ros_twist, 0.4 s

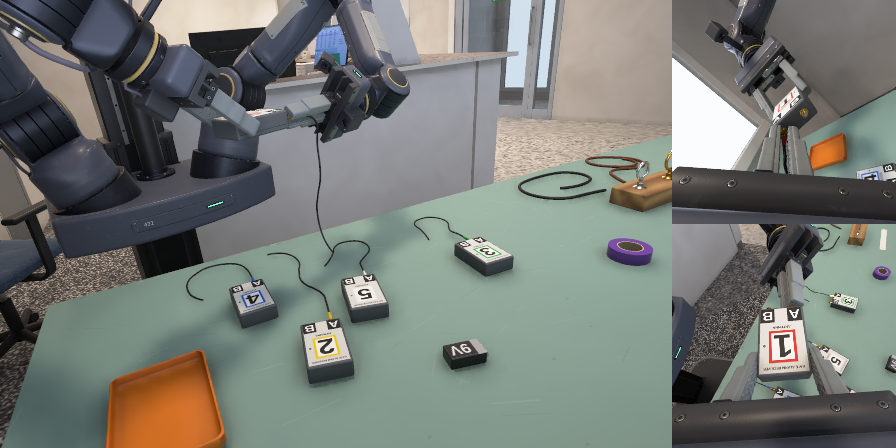R 504 2 279, -16 73 -66, 98 21 0, 54. L 501 92 273, 21 -98 0, -62 -13 -77, 7. Camera 1022 -207 362, -76 52 -40, 59 80 -9

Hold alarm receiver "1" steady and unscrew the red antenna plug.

right_twist: {linear: {x: 0.000, y: 0.000, z: 0.000}, angular: {x: 0.00, y: 0.00, z: 0.00}}
right_gripper: {position: 0.045}
left_twist: {linear: {x: 0.000, y: 0.001, z: 0.001}, angular: {x: -0.46, y: 2.19, z: 0.00}}
left_gripper: {position: 0.000}
